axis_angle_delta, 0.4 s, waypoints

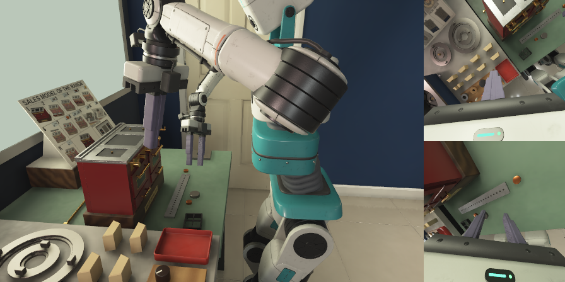R 357 -116 84, 0 48 -88, -60 -70 -38, 50. L 364 339 364, 20 0 -98, -49 -86 -10, 0. Base. Camera 169 871 592, 11 -92 -38, -99 -12 -1

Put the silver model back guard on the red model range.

right position: 1.8 2.0 -0.9; rotation: -0.01 0.47 -0.88 31.0
left position: 0.0 0.0 0.0
base: 0.0 0.0 0.0
